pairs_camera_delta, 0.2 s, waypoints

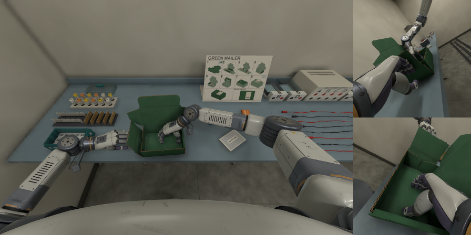R -37 133 682, -4 78 63, -100 -4 -2, 70, tips 16 4 124, 21 89 125, 4 90 125, -12 90 122, -27 91 109. L -244 141 615, 57 36 74, -77 55 32, 26, tips 17 -32 122, 21 -72 125, 4 -73 124, -12 -81 122, -27 -82 109. Base. Head 0 52. Camera 637, 0 -62 -79

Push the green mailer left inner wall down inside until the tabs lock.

R: position x=+4 y=+13 z=+9 rotation rx=-1.2 ry=+1.1 rz=-1.5 grip=+2 thumb thumb_x=-1 thumb_y=+0 thumb_z=+0 index index_x=+0 index_y=+0 index_z=+0 middle middle_x=+0 middle_y=+2 middle_z=+2 ring ring_x=+0 ring_y=+0 ring_z=+0 little little_x=+0 little_y=+1 little_z=+0 | L: position x=+13 y=-9 z=+2 rotation rx=+0.5 ry=+4.8 rz=+1.3 grip=+18 thumb thumb_x=-2 thumb_y=+14 thumb_z=+3 index index_x=+0 index_y=-3 index_z=+1 middle middle_x=+0 middle_y=-2 middle_z=+1 ring ring_x=+0 ring_y=+5 ring_z=+0 little little_x=+0 little_y=+4 little_z=+0 | base forward=+0 left=+0 turn_left=+0.0 | head pan=-0.1 tilt=+0.0
